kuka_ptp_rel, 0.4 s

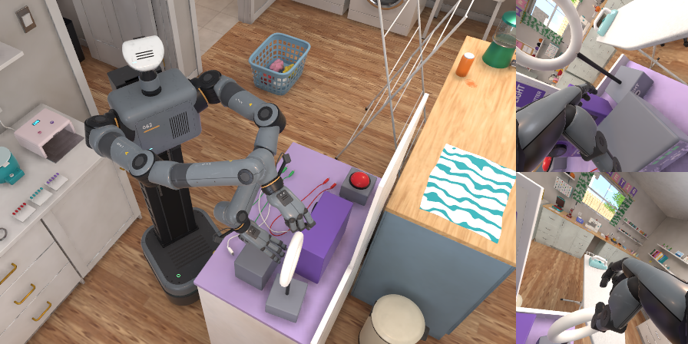R joints 100 14 -49 37 -131 68 -140, 738 130 1331, 22 11 -97, 97 6 23, 16, tips 17 24 108, 26 69 109, 6 44 75, -13 40 67. L joints 93 36 -102 82 -118 79 -88, 598 96 1015, -7 26 -96, -91 -42 -4, 96, tips 17 36 107, 32 -129 107, 6 -129 108, -20 -128 106. Torso joints 783. Base. Camera 1238 -350 2421, -52 35 -78, 55 83 1

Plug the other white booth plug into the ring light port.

R: PTP_REL {A1 0.02, A2 -0.06, A3 0.02, A4 -0.15, A5 0.01, A6 -0.06, A7 -0.08}
R: GRIP(16.0)
L: PTP_REL {A1 -1.20, A2 -1.14, A3 -0.59, A4 -0.39, A5 -1.35, A6 -0.87, A7 1.91}
